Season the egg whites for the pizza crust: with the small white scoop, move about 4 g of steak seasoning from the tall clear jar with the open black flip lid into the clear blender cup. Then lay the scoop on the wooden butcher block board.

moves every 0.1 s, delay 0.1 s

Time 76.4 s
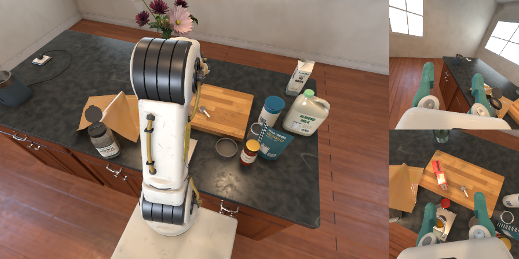C555 R497632406493576565594483530072e488547309 L355608287427502569569501573072e398636179

R448517477
R449517477499500498500
R448517476499500498500
R445517475501500497500
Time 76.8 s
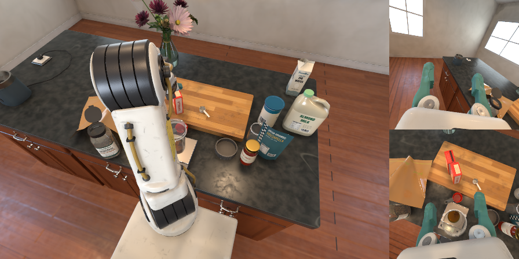C555 R472640396498578562594481528072e475547305 L355608287427502569569501573072e397636178

R443517473503500496500
R441516472507500496500
R440515473510500496500
R439515474514499497500
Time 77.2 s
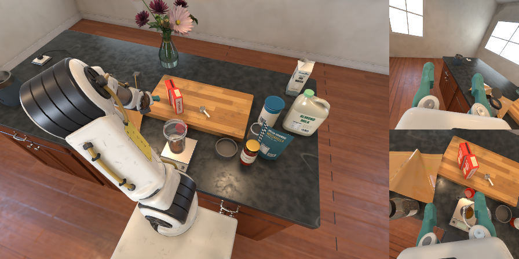C555 R453647387501577564593476527072e453552297 L355608287427502569569501573072e397636178

R438515475518499499500
R438517475522499502500
R440520475525499506500e459573440
R443525474526497510500e473575449
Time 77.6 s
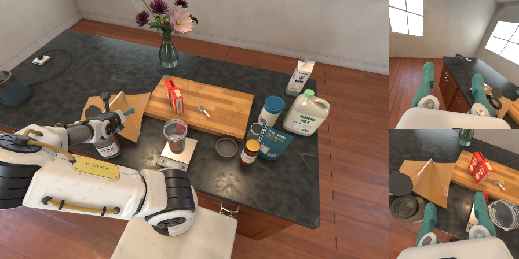C555 R428653378503561579593468521072e430571277 L355608287427502569569501573072e398636178

R449532474526496514500e483574464
R457539476525494518500e490574476
R467546480522492520500
R476546484518490520500
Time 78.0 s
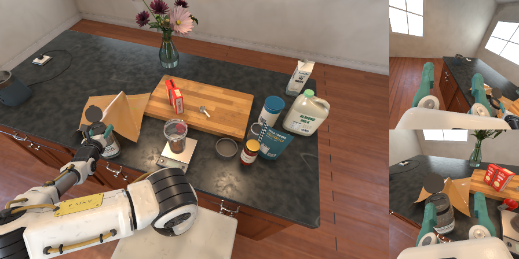C554 R404666367491525597597480514072e422600261 L356608287427502569569501573072e398636179

R485539488513491517500e507565497
R492526492509494512500e509546497
R497513496504497505500e506525499
hold
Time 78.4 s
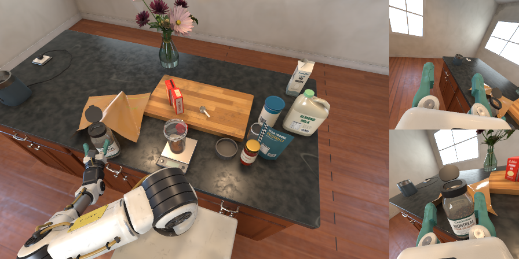C555 R396681362478501597597499522072e424625258 L356608287427502569569501573072e398636178

hold
hold
hold
hold
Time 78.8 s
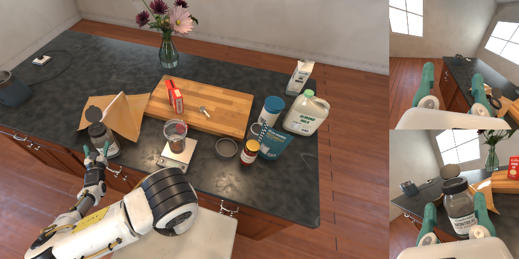C554 R395683361477500597597500523072e425627258 L355608287427502569569501573072e398636179

R502499501
R503499501
hold
hold
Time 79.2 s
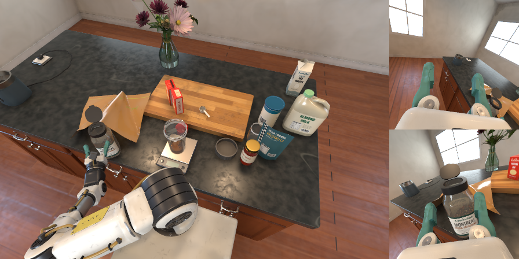C554 R396683362477500597597500523072e425627258 L355608287427502569569501573072e398636178

hold
R499500510
R498500521500500501500
R496500529
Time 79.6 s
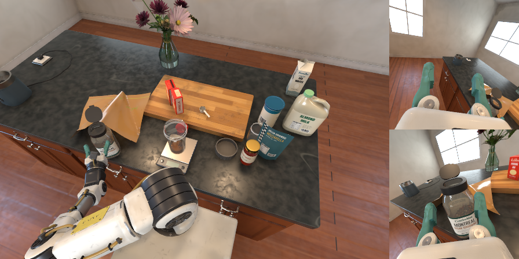C554 R396683362477500597597500523072e425628259 L355608287428502569569501573072e398636179

R495500530
R495499526
R496499520
R498499516
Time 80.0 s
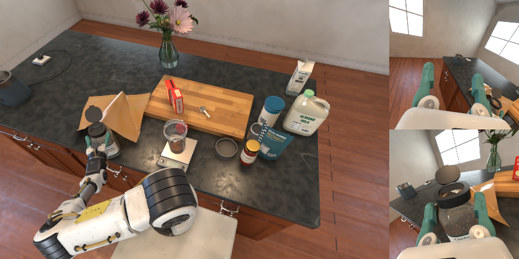C555 R393683374477499597597501523072e423631267 L356608287428502569569501572072e398636178

R499498513500499500460
R499498509500499500460
R500499503500500500460
R501500500499500500460
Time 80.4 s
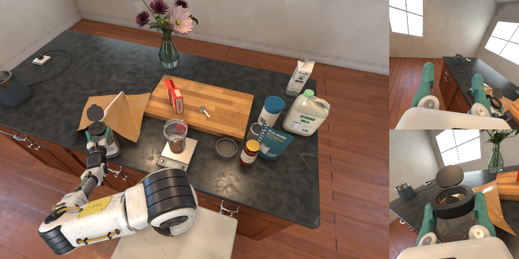C554 R392683380476499597597500524072e423633271 L356608287428502569569501572072e398636178

R502500500499500500490
R501500500500500500490
R501500501500500500490
hold
